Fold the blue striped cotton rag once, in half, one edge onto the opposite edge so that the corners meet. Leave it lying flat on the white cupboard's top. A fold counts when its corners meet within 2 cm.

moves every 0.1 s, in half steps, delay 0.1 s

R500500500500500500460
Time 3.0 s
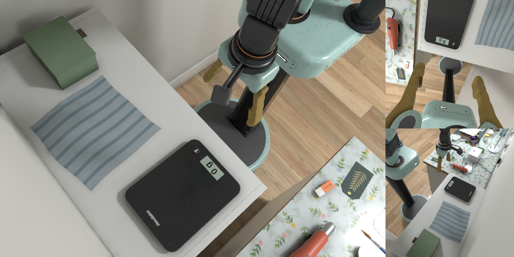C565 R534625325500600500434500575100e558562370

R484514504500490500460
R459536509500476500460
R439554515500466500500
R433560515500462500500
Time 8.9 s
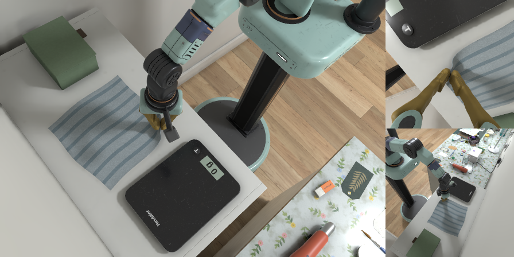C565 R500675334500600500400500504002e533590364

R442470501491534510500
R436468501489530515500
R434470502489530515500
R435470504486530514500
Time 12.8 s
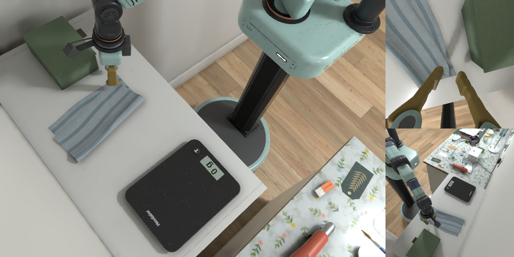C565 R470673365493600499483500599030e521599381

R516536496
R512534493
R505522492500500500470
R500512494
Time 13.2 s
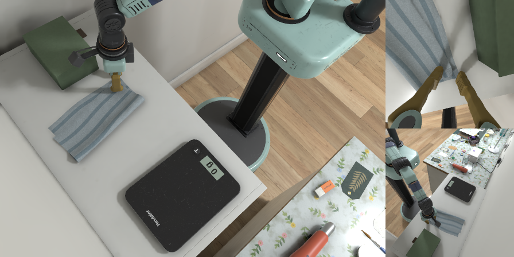C565 R472679364495600499483500599030e521601380

R499506496
R500504500
hold
hold
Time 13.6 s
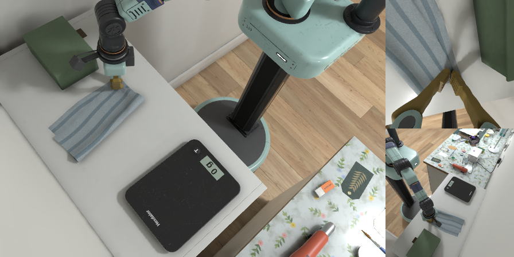C565 R472680364495600499483500599002e520603380

hold
hold
R500496500
R500482500
R500470500
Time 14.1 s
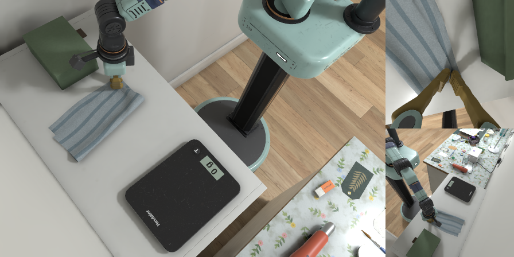C565 R472679364495600499483500599002e520603380

R500476500
hold
hold
hold
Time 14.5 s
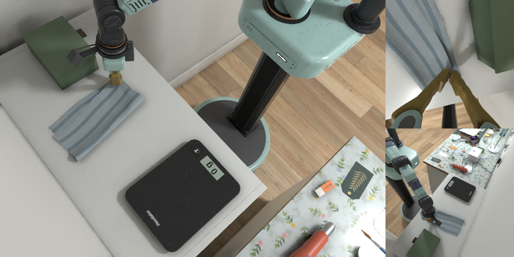C565 R472675364495600499483500599002e521600380

hold
hold
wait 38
R498490505
R497482510
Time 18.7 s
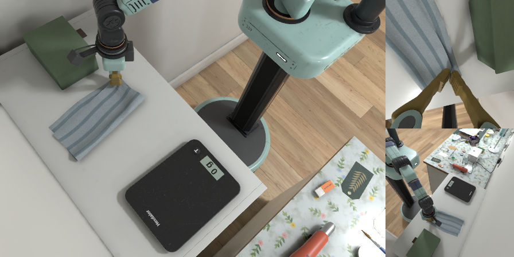C565 R472675364495600499483500599002e521600380

R497482510
hold
R500508500
R503524497
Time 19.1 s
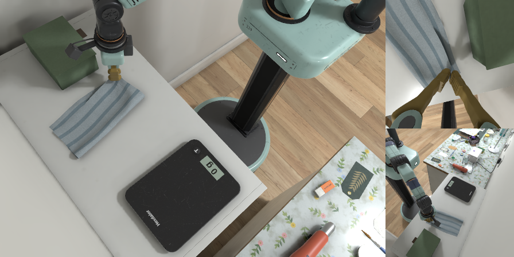C565 R472673365495600499483500599002e521598381

R503520497
hold
hold
hold
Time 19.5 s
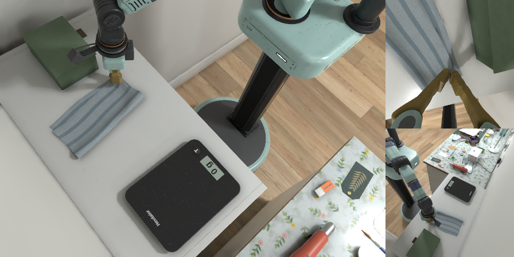C565 R472676365495600499483500599002e521600380

hold
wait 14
R494478500
R489456500
R487450501
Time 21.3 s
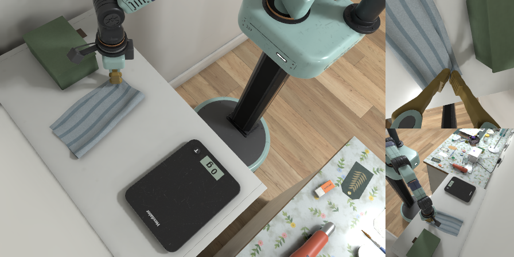C565 R472674365495600499483500599002e521599380

R491462504
R498492505
R504520505
R507534506
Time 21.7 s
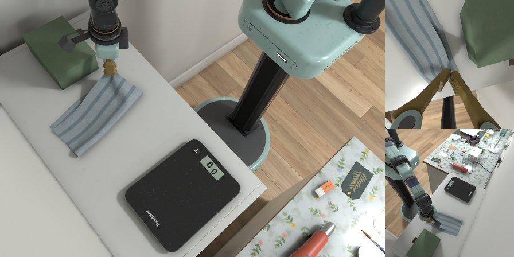C565 R470668365495600499483500599002e521599381

R508536505
R508532503
R507524502
R504514500
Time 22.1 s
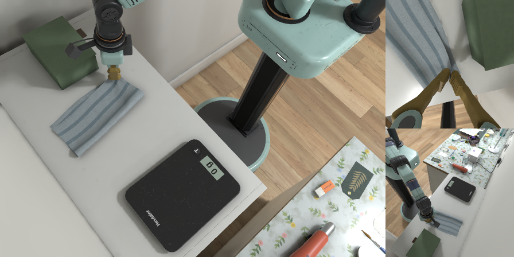C565 R472675366495600499483500599002e521599381

hold
hold
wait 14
R501500502500500500524
hold
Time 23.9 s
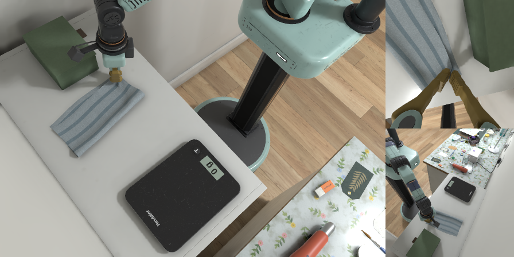C565 R472676366495600499483500599002e521599381

hold
hold
hold
hold
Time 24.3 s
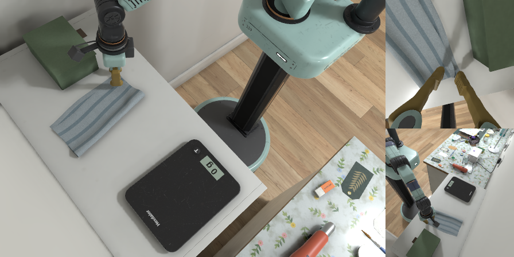C565 R472676366495600499483500599026e521599381

R499494498500502500500
R499478496501506502500
R495468491500510504500
R493468481500512504500
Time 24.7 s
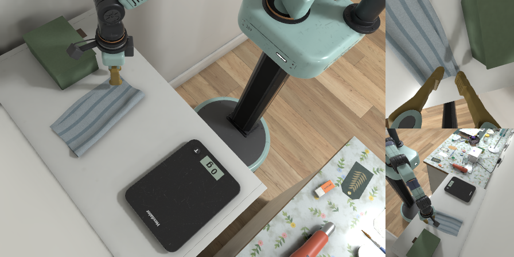C565 R472673366494600499486500599026e521598381

R491476478499510503500
R494488485
hold
hold
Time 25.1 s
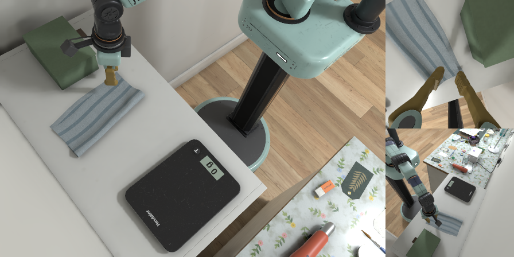C565 R470669362492600499491500600026e521597379

hold
R505524496501500497474
R508548493500498496500
R506550500
R503538514499500498500
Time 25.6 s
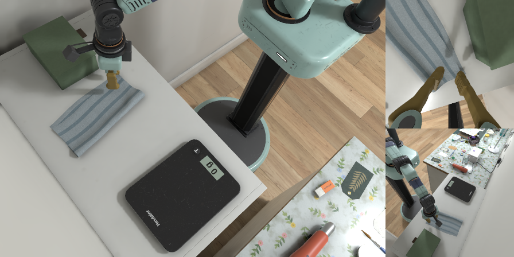C565 R471674362494600500491500600026e521601379

R502524527500500496500
R501514532500500496500
R500510523
R499510513
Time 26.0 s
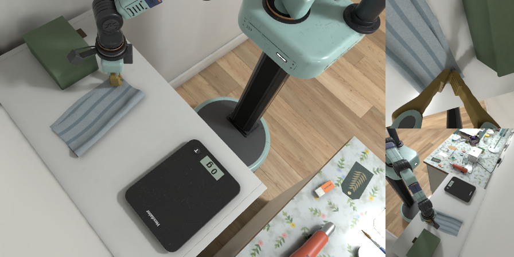C565 R472680367497600499491500600000e520604381

hold
hold
R498504501
R500502500
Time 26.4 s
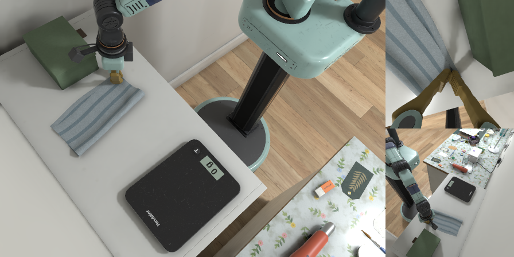C565 R472681368497600499491500600000e520605382

R500488500500494500500
R499472498500486500500
R504454499501478497500
R509442496501472497540
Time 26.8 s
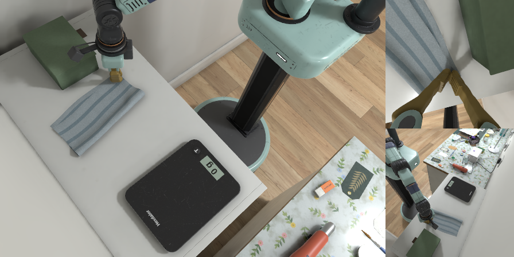C565 R472677368497600499484500599000e520601382

R513434495501468497540
R515432494501468497540
R517434494501468497540
R519434493501468497540
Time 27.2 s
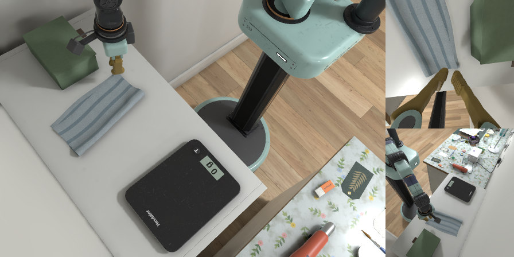C565 R474663367498600500462500593034e523590382

R521436492501468497540
R521442492501472497540
R513464495501482497520
hold
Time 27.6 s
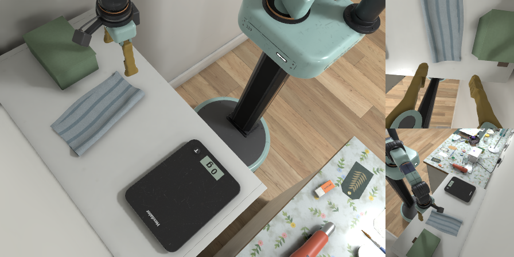C565 R478650365499600500443499582100e526583381

hold
hold
hold
hold
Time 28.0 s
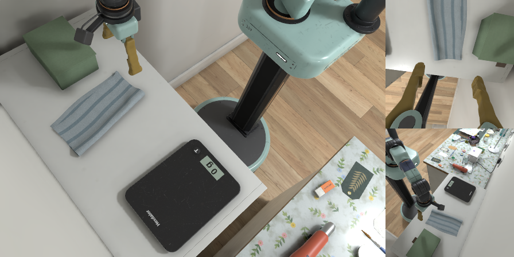C565 R478650365500600501442500582100e526583381

hold
hold
hold
hold
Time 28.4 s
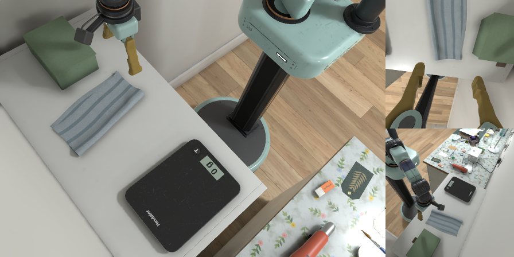C565 R478650365500600500442500582100e526583381

hold
hold
hold
hold
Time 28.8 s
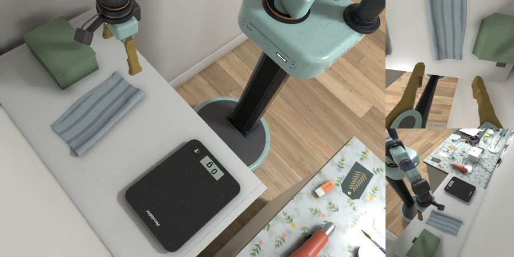C565 R478650365500600500442500582100e526583381

done
